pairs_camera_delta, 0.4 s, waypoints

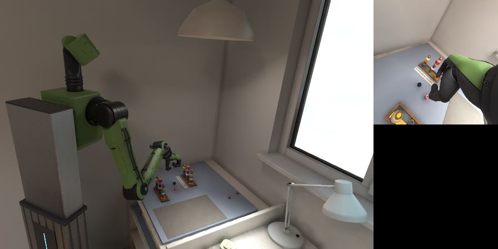R -84 269 1360, -4 91 41, 74 -25 63, 13, tips 18 27 107, 17 67 107, 6 44 74, -10 40 66. Base. Camera 1624, 7 -94 -33

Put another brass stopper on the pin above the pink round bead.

position x=+146 y=+30 z=+15 rotation rx=-3.0 ry=+19.8 rz=+7.7 grip=+1 thumb thumb_x=+0 thumb_y=+0 thumb_z=+0 index index_x=+0 index_y=+0 index_z=+0 middle middle_x=+0 middle_y=+0 middle_z=+0 ring ring_x=+0 ring_y=+0 ring_z=+0 | base forward=+0 left=+0 turn_left=+0.0
